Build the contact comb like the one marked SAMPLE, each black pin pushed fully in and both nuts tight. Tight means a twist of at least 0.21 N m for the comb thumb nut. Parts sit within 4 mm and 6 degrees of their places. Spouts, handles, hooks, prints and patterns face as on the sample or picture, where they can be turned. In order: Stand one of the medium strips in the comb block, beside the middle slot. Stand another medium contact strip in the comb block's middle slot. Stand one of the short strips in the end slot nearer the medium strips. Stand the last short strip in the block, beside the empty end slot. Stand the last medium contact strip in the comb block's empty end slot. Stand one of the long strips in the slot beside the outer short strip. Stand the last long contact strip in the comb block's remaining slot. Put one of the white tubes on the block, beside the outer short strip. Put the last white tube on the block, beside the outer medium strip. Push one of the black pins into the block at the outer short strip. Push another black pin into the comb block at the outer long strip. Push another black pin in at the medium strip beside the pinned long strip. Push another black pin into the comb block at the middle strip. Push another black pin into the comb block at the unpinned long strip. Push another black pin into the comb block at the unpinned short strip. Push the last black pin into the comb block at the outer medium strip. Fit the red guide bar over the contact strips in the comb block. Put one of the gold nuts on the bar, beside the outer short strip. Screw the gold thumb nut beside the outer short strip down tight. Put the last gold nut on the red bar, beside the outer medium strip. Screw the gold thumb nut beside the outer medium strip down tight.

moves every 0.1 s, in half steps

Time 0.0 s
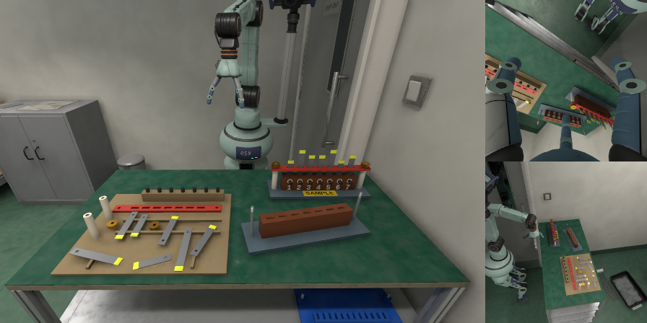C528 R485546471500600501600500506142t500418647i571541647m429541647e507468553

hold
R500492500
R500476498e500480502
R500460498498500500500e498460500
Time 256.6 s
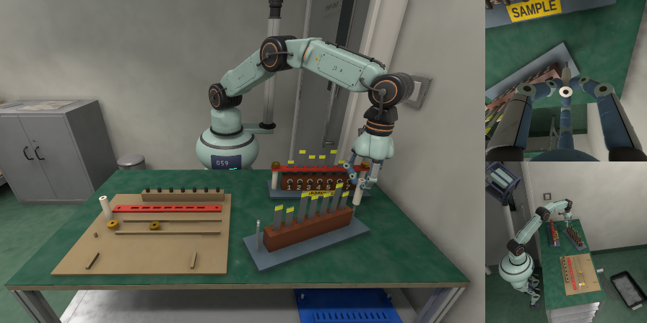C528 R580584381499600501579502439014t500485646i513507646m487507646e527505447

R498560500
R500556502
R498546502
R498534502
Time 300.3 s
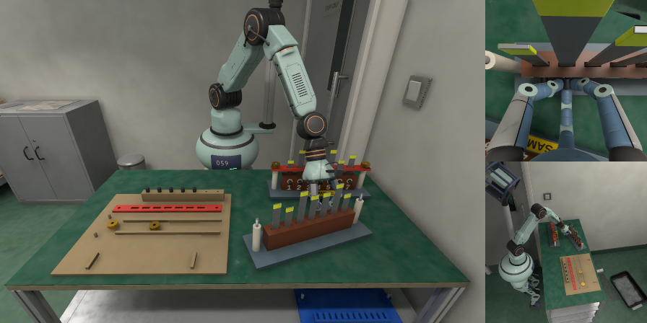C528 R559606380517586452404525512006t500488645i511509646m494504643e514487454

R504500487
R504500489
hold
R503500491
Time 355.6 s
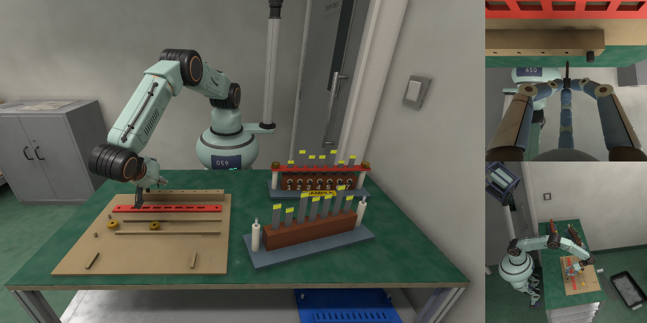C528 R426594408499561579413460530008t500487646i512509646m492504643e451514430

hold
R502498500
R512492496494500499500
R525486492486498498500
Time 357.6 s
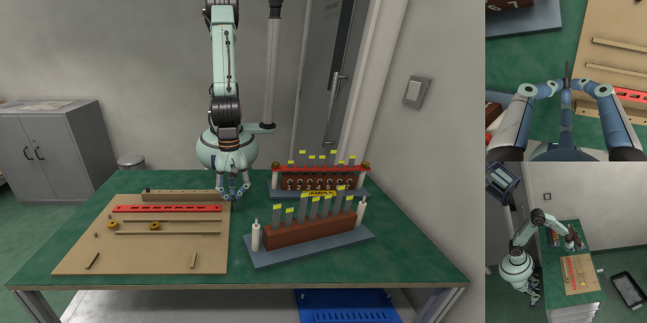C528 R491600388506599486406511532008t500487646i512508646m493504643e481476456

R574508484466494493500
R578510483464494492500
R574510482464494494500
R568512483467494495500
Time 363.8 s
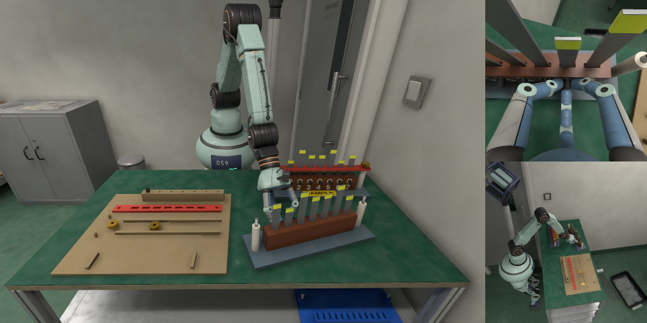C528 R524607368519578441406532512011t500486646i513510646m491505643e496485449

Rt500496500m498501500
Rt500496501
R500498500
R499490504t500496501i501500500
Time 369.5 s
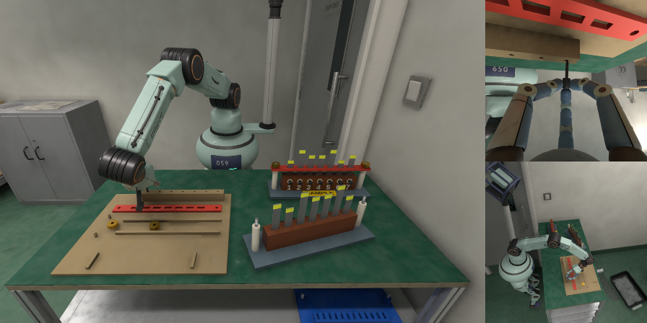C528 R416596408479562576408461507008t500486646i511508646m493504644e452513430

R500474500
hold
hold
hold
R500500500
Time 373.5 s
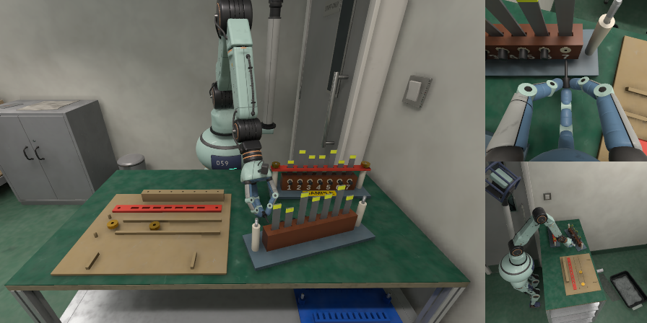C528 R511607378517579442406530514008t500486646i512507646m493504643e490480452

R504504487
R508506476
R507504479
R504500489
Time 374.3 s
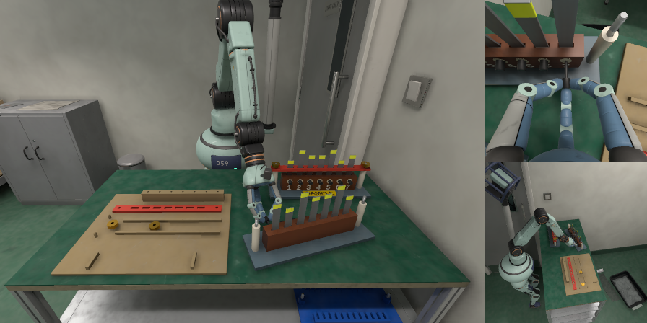C528 R513607373517580442406530514008t500486646i512507646m493504643e491482450

R503498491
R503500491i497494498m501500500
hold
hold
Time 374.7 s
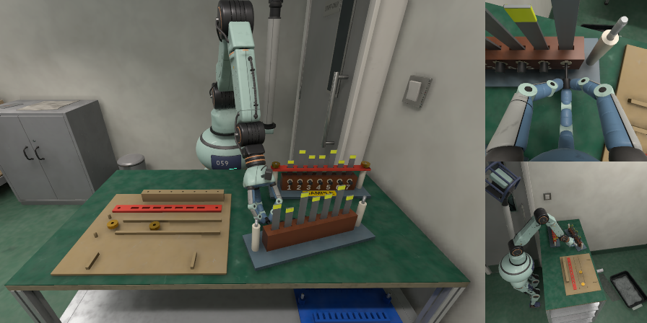C528 R513607372517580442406530514008t500487646i512508646m493505644e491483450

hold
Rt500507497i493491495m505497497
R502498498t500508496i492490494m506496496
R501498496i492489494
hold
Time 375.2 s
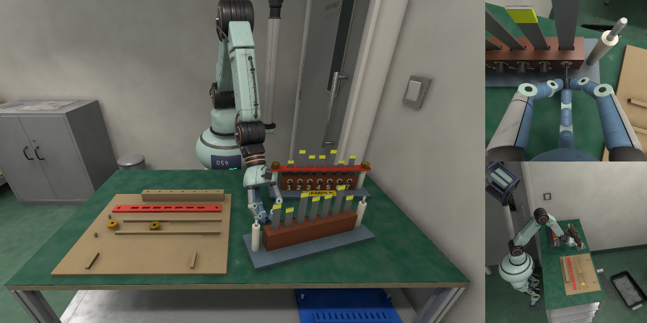C528 R513607372517580442406530514006t500487646i511508646m494504643e491482450

R501500494
R503500491
R504500487
R504500485
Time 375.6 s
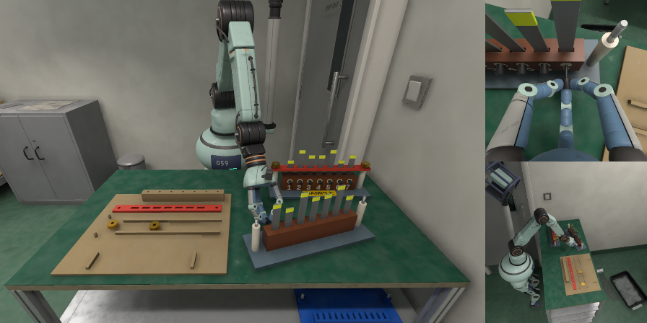C528 R513607371517580442406530514006t500487645i511508646m494504643e491483450

R504500485
R505500483
R505500483
R505502483
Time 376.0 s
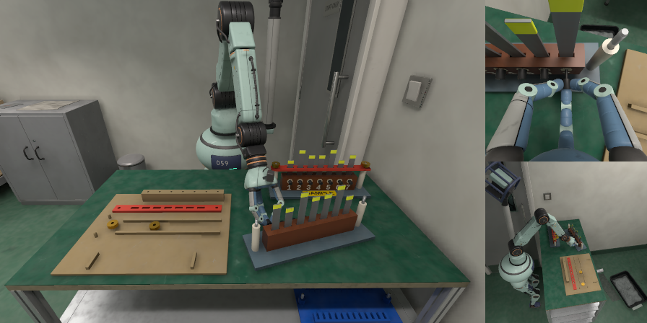C528 R514607369517580442406530514006t500487645i511508646m494504643e491483449

R505502483
R505500483
R503498483498500498500
R503500483
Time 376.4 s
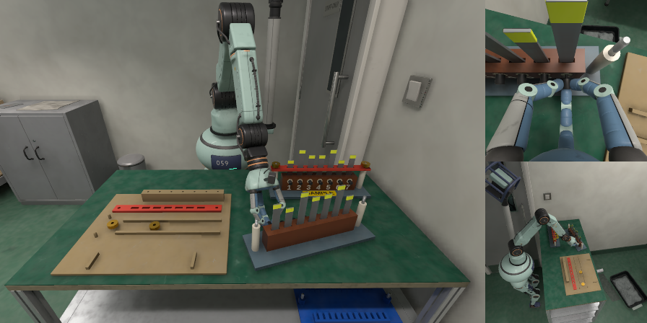C528 R515607367517580442406531514006t500487645i511508646m494504643e492484448

R505500483
R505500483i493488495m506497497
R503500483
R504500485
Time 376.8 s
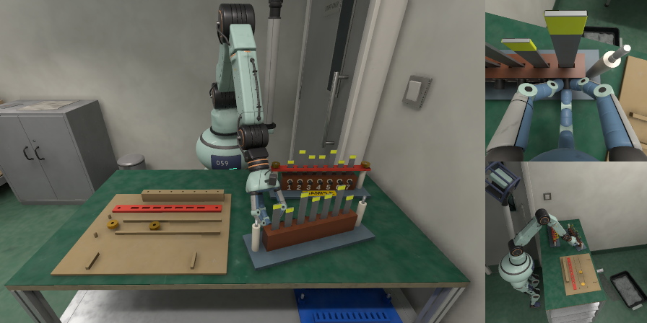C528 R515607365517579442406531514006t500488645i511508646m494504643e492485447

hold
hold
R503500493
R502500498
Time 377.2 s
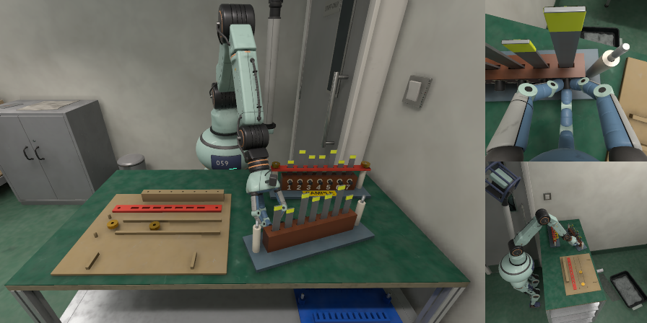C528 R515607365517579442406531514006t500488645i511508646m494504643e492485447

hold
R500500498
hold
hold
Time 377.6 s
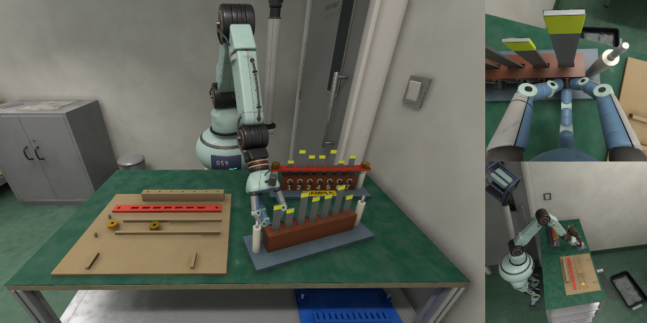C528 R515607365517579441406531514006t500487645i512508646m495504643e492485447

R502500498
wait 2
R500500500
Rt500505498i494493496m504498498
Rt500501499i499498499m501500499
Rt500499500i501501500m498501500
Rt500497500i503502500m496502501
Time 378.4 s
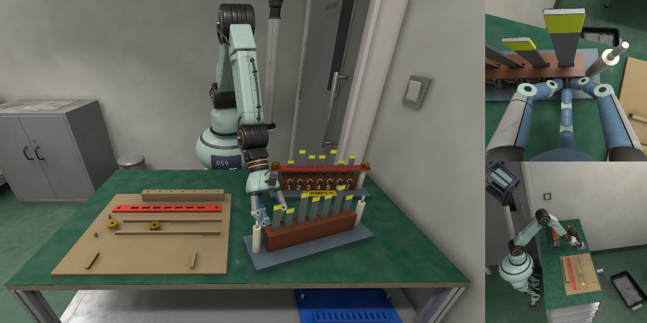C528 R515607365518579441406531514008t500486646i513508647m494504643e492485447

Rt500496500i504502500m496502501
hold
Rm498501500
Rt500497501
R500498502t500497501
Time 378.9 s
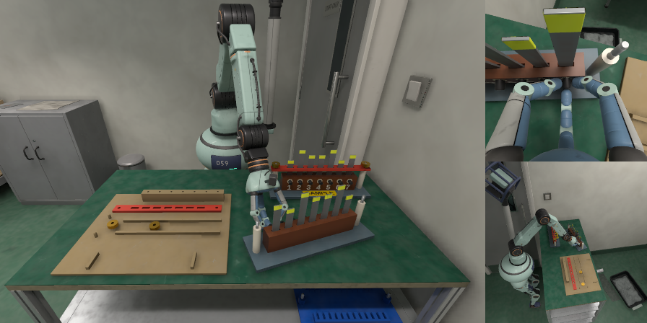C528 R515607365518579441406531514015t500484645i516510647m490506643e492485447

R499490506
R496482511500500502500t500497500
R492476512501496508500t500499500m497502501
R489478508504490512500i501500500m495503502
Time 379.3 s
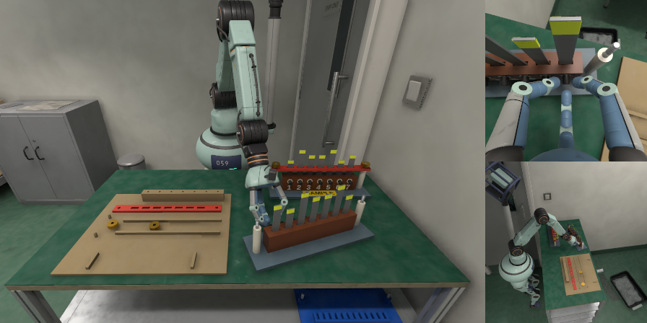C528 R514604367516580442405529513018t500480646i516510647m490507643e491482450

R487484506505482517500t500500501m494503503
R487492504505478519500
R488496504505480515500m497501502
R486498502504486512500
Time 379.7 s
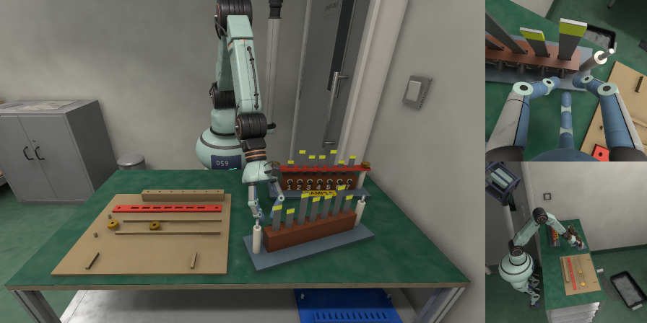C528 R511601368514584447401516500023t500480647i517510647m484509646e490480452

R484500501504486513500
R480498501504484513500
R468496505505480515500
R455494510507474519500t500492500i507503500m493504500
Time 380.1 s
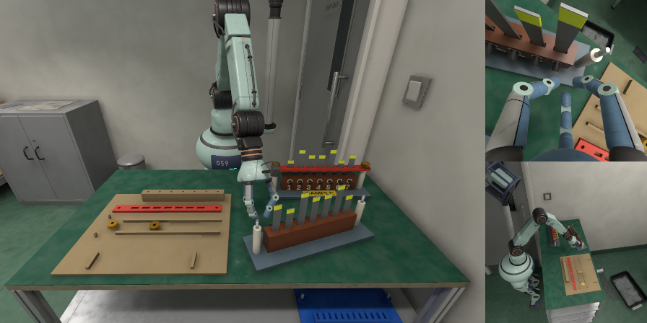C528 R506601369511586451401505488023t500480647i517510647m483510647e488479453

R447494511509470519500t500485500i513507500m487508500
R441494510507468519500
R437496512507468519500
R438498514507468517500i503502500
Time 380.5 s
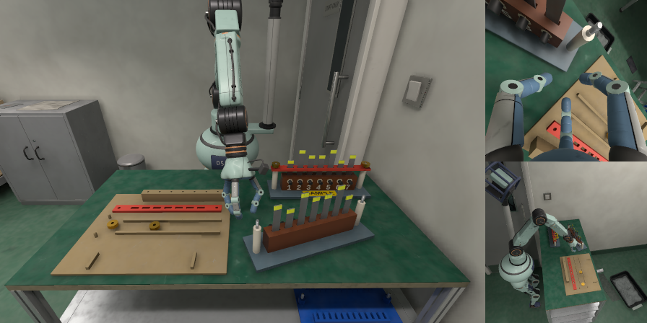C528 R494600372509590458407493465051t500466647i529517647m472517647e483478454

R437500512507468517500
R439500512507468517500
R437500512507468515500
R437500512504468513500
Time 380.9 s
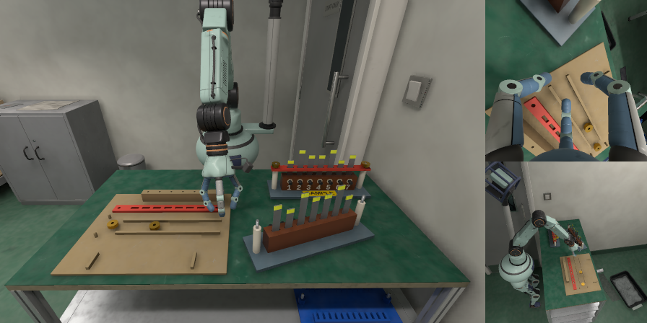C528 R481600375508593465419485443053t500465647i530517647m470517647e477477455

R436500515504466513500
R436498515507466515500
R436498515506466513500
R434502515504466513500
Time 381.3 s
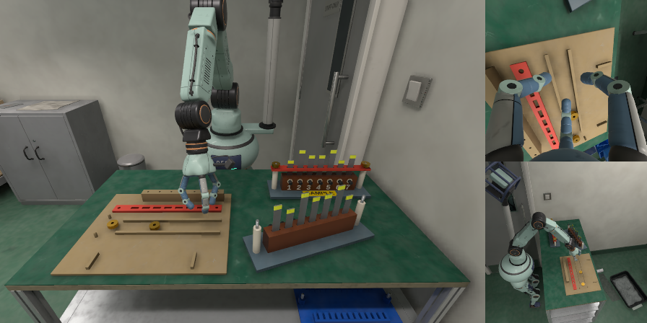C528 R466599378507595470439481423053t500465647i530517647m470517647e470477455

R432504515504468513500
R432504515506468513500
R434504515506466513500
R436504517504466513500
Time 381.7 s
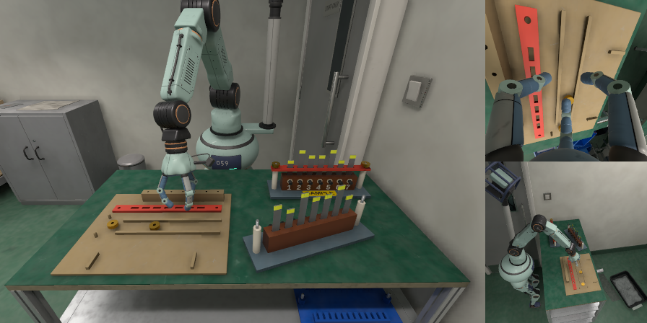C528 R451600382505597475462479410053t500465647i530517647m470517647e464478455

R441502514504468513500
R447502513504468513500
R453504512504468513500
R461510511504472512500
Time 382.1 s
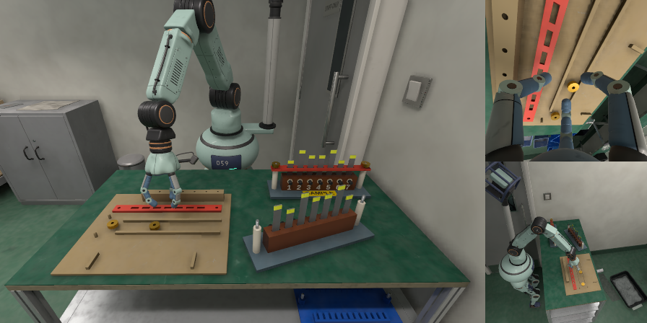C528 R439601385502598479488479403053t500465647i530517647m470517647e460478455

R471522509503478508500
R483528505503486506500
R492516501501494504500
hold
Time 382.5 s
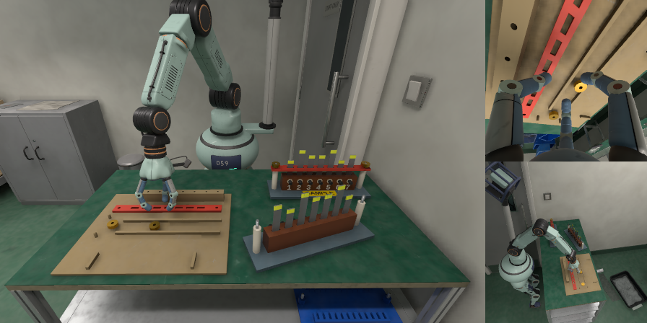C528 R435605386500598480501480402053t500465647i530517647m470517647e457481453

hold
hold
R504514501
R508526501
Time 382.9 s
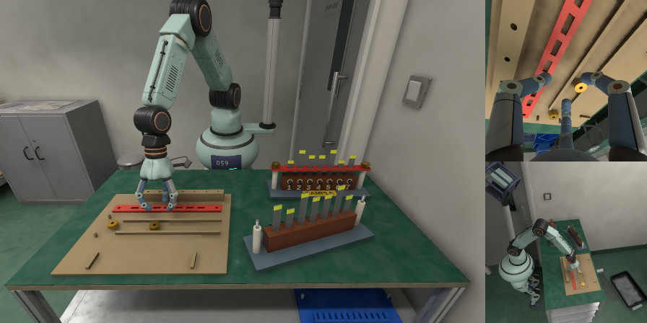C528 R435606386499598480501480402053t500465647i530517647m470517647e457481453

R506528501
R502524502
R500516500
R500510500
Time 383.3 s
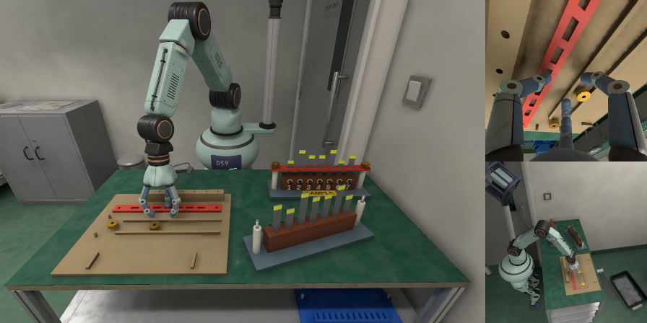C528 R436612386499598480501480402053t500465647i530517647m470517647e457484450

R501504496
R501502492
R500502488
R500502486t500501500
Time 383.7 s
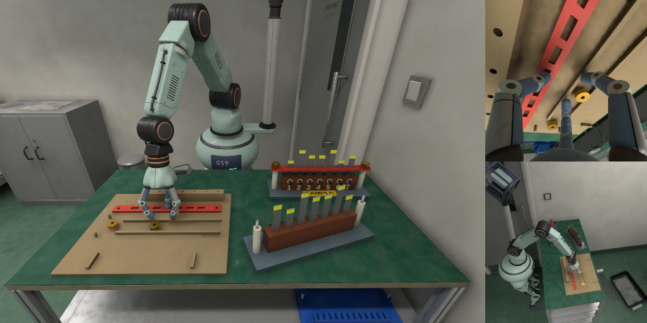C528 R436612385499598480501480402054t500464647i530517647m470517647e457485449

R500502486
R500502488t500502500
R500502488
R500500488
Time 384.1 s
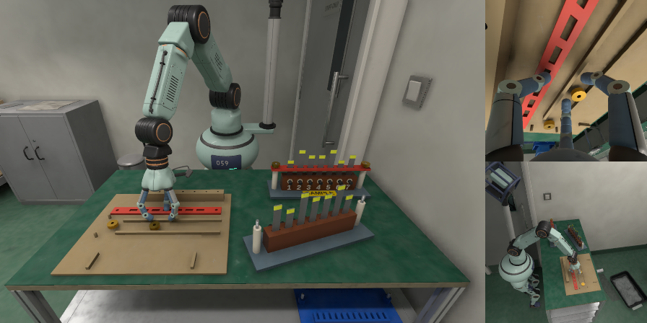C528 R436612383499598481501481402054t500464647i530517647m470517647e457486448

R501490492
R502480498
R500484500
hold
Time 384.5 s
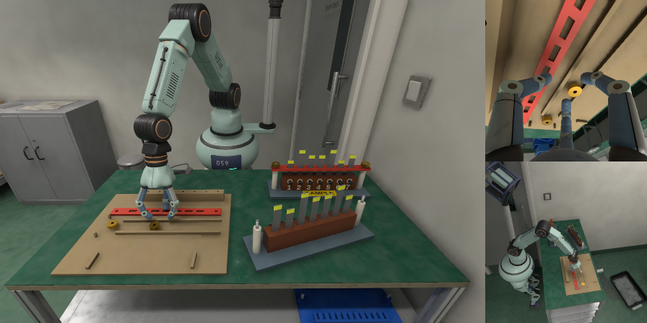C528 R436609382499598480501480402052t500466647i530517647m470517647e457485449

hold
R500500500t500499500
hold
hold
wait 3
